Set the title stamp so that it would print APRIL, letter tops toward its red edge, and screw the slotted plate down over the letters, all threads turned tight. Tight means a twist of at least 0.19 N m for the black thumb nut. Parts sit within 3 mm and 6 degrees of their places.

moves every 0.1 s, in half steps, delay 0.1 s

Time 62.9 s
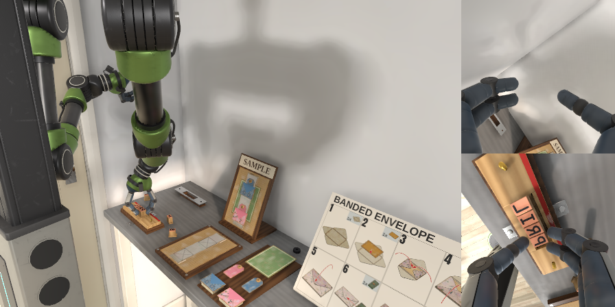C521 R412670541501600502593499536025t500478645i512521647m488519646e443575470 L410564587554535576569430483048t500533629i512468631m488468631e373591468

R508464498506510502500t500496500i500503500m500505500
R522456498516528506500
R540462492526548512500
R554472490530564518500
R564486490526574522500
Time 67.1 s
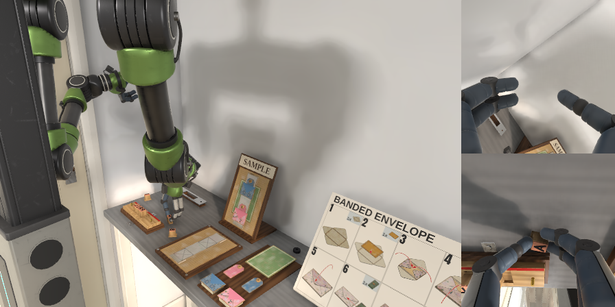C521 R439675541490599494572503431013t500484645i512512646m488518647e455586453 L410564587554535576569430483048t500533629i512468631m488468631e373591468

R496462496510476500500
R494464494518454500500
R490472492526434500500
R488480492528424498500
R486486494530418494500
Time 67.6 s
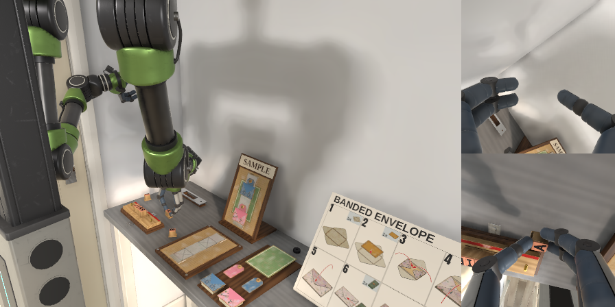C521 R438668541491599505591510460013t500484645i512511646m488518647e455587449 L410564587554535576569430483048t500533629i512468631m488468631e373591468

R486488494530416492500
R488488494528416488500
R488488494526416486500
R488490494524418484500
R488490494524418482500
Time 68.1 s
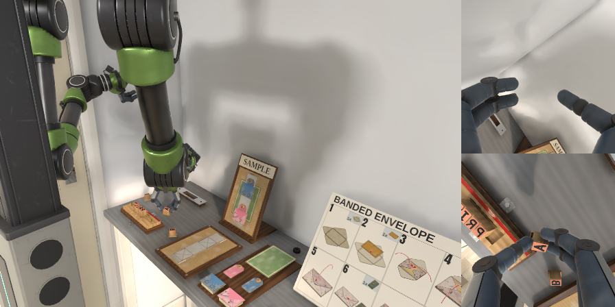C521 R435666540492598520597503525013t500484645i512511646m488518647e454587451 L410564587554535576569430483048t500533629i512468631m488468631e373591468

R488490492522418480500
R486490492520418476500
R486490492520418474500
R486490494518418474500
R488490494516418472500
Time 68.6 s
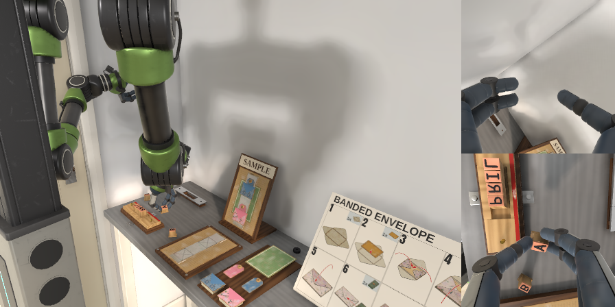C521 R432664539493595532562479576013t500484645i512511646m488518647e452586451 L410564587554535576569430483048t500533629i512468631m488468631e373591468

R488492494514418472500
R488492494514418470500
R488492494512418470500
R486492494510420468500
R486492494508420468500
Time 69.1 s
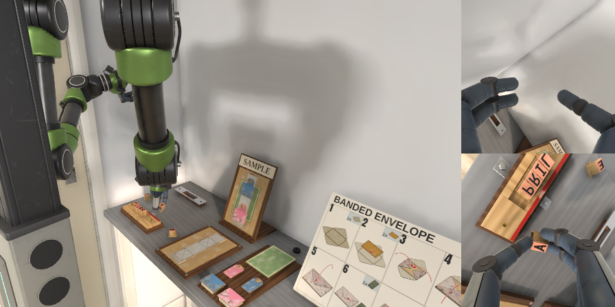C521 R429663539492593536500463593013t500484645i512511646m488518647e448586451 L410564587554535576569430483048t500533629i512468631m488468631e373591468

R486492494506420468500
R488492496506418470500
R488494496504418470500
R488494494504418470500t500502499m500494498
R488494494504418470500
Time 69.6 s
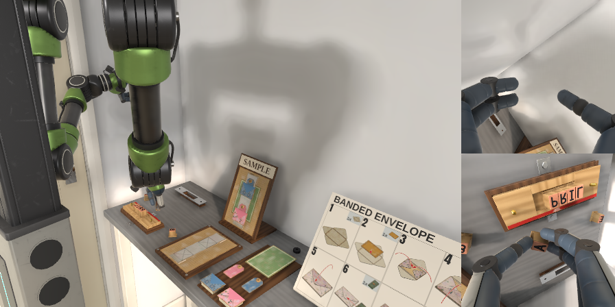C521 R426661538491593535438467571013t500484645i512511646m488518647e444586450 L410564587554535576569430483048t500533629i512468631m488468631e373591468

R488494494504418470500
R488496494502418470500
R486496494500418472500
R486496496500418474500
R488496494498418474500
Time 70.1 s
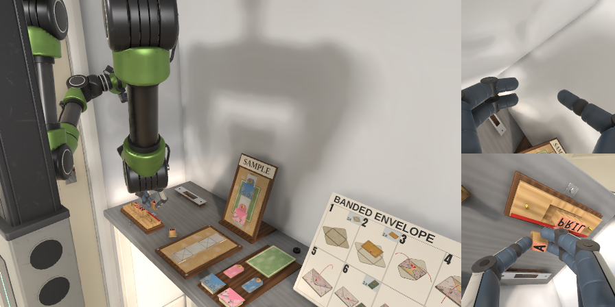C521 R423660538491595530403485519013t500484645i512511646m488517647e442588445 L410564587554535576569430483048t500533629i512468631m488468631e373591468

R488496494498418476500
R488496496496416478500
R488498496494416480500
R488498496494416482500
R488498496494416484500
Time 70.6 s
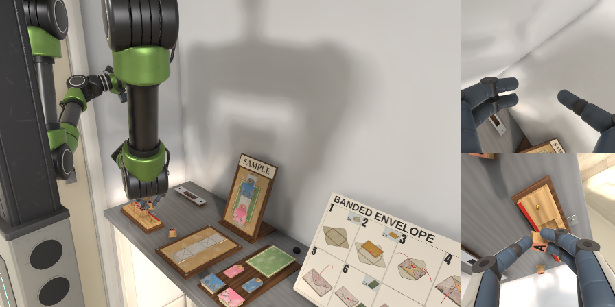C521 R421660537491598520410500456014t500484645i512511646m488517647e443590440 L410564587554535576569430483048t500533629i512468631m488468631e373591468

R488500494492416486500
R488508498494418490500
R488518500494426492500
R490530502496450496500
R492534502498474498500
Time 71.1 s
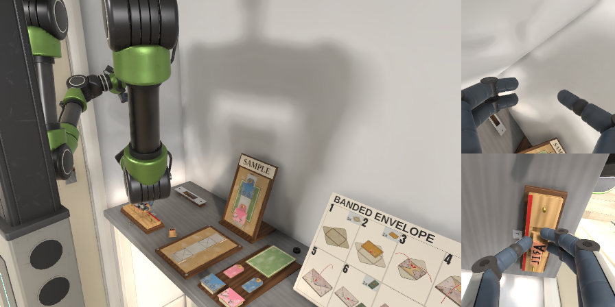C521 R418663537491599509448503414014t500484645i512511646m488517647e445590438 L410564587554535576569430483048t500533629i512468631m488468631e373591468

R494530502
R496520502
hold
hold
hold
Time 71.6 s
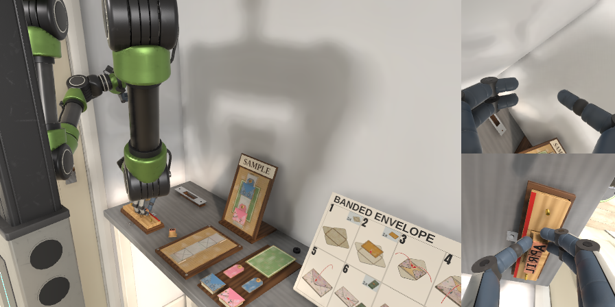C521 R417667538490599508452502412014t500484645i512511646m488517647e444590440 L410564587554535576569430483048t500533629i512468631m488468631e373591468

hold
R498500500
R496502502
R496504502500500502500
R498504498
R500506496
R502506496
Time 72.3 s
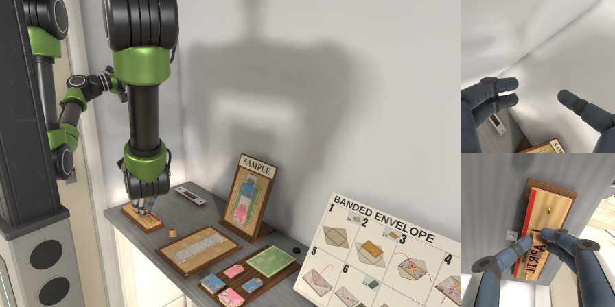C521 R417668538490599508452502412014t500484645i512511646m488517647e444589441 L410564587554535576569430483048t500533629i512468631m488468631e373591468

R502508496
R500508498
hold
hold
hold
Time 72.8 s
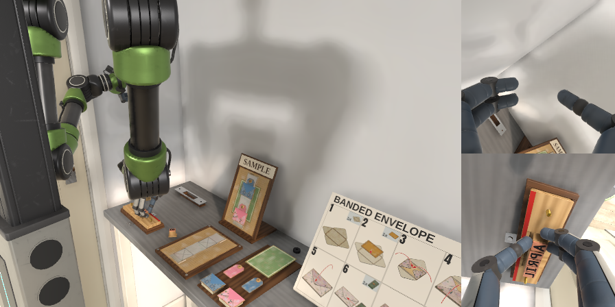C521 R417670538489599508452502412013t500484645i512511646m488517647e444589441 L410564587554535576569430483048t500533629i512468631m488468631e373591468

Rt500502500m500496499
Rt500501500m500499500
Rt500499500i500501500m500501500
Rt500498500i500503500m500502500
Rt500496500i500504500m500503500
Ri500504500m500503500
Ri500505501m500502500
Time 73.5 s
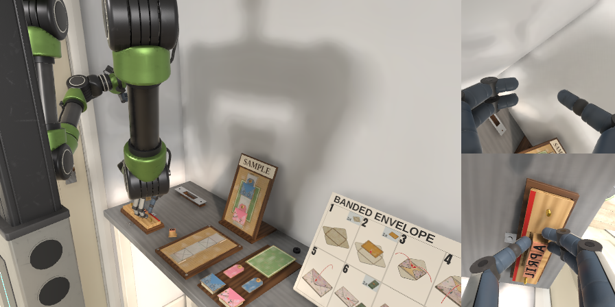C521 R417670538489599508452502412020t500480645i512515646m488520647e444589441 L410564587554535576569430483048t500533629i512468631m488468631e373591468

Ri500505501m500500499
R500496498t500499500 L502500496498500500500
R500482498i500503500 L506512496494500502500
R504464494504500500500t500499500 L514528498486498506500
R524444474518500498500m500500501 L526558498472496512500
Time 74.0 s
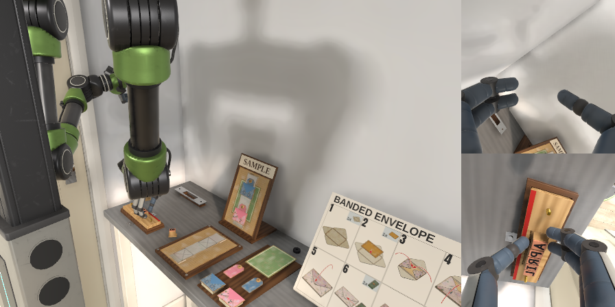C521 R417667538489599509452502412024t500479646i512520647m488520646e444590440 L411566587553539575570430486048t500533629i512468631m488468631e372591468

R550432450532502496500 L538586500456492518500
R573434427540502496500 L550612500446490522500
R585448417538502494500 L558628500440488526500
R576468429526502494500 L560638500440486528500
R554484450 L560642504440482528500
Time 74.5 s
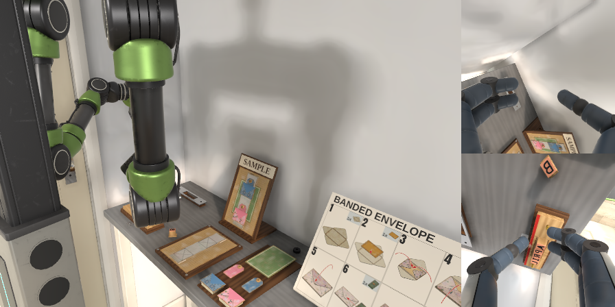C521 R431655525493595532451525416025t500478646i512521646m488520647e455593413 L422592587539573556581444517048t500533629i512468631m488468631e368592474

R528492474 L558644506444482526500
R512498488502500498500 L558646508446480524500
L558646506452482524500
L558646504456482522500
L556646500462482518500
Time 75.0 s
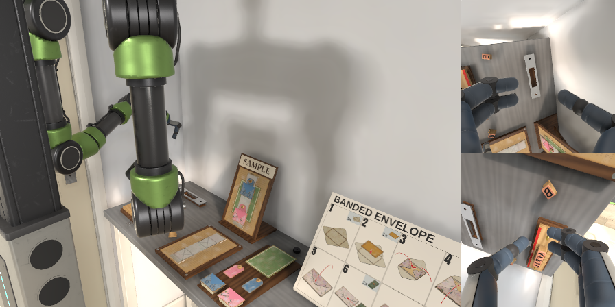C521 R435655523494594534451527417025t500478646i512521646m488520647e456593408 L434625588517595526584473546048t500533629i512468631m488468631e372593490

L554646500468482516500
L552648500472482514500
L552646502476482512500
L548638502478482510500
L542622502482484510500
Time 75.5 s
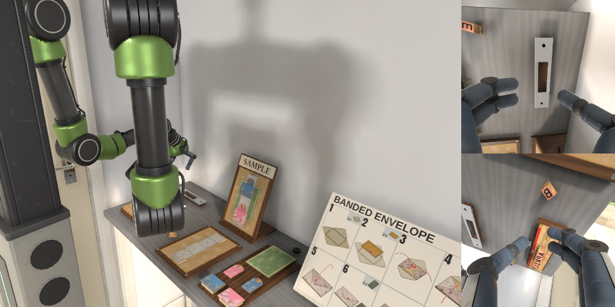C521 R435655522494594534451527417025t500478646i512521646m488520647e456593408 L446658588503600505579494562048t500533629i512468631m488468631e382592504

L528592500488490506500
L514562498
L504532496498498500500
L500512498
hold
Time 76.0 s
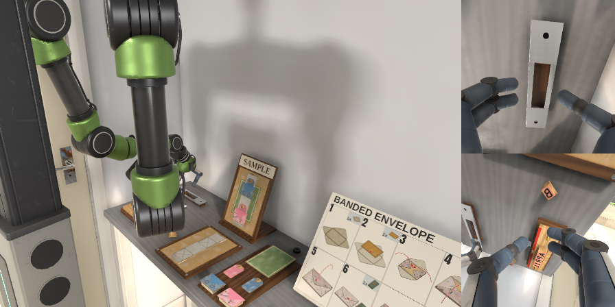C521 R435655522494594534451527417025t500478646i512521646m488520647e456593408 L450672588500600499576500565048t500533629i512468631m488468631e387590511

hold
hold
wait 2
R498500500
L498498500
hold
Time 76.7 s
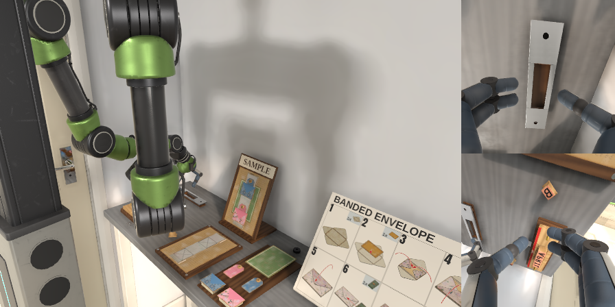C521 R435655522494594534451527417025t500478646i512521646m488520647e456593408 L450672589500600500576500565048t500533629i512468631m488468631e387590511

hold
hold
L500510502
L500522506502500500500t500499500
L500530506i500501500m500501500
L498530504
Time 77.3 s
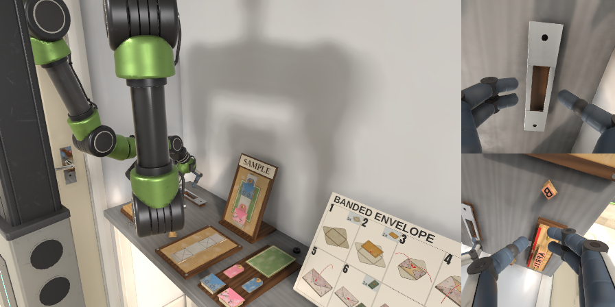C521 R435655522494594534451527417025t500478646i512521646m488520647e456593408 L449675590500600500576500565047t500532629i512468631m488468631e389589513

hold
L498508498
hold
Lt500496500i500504500m500504500
Lt500488500i500512500m500512500
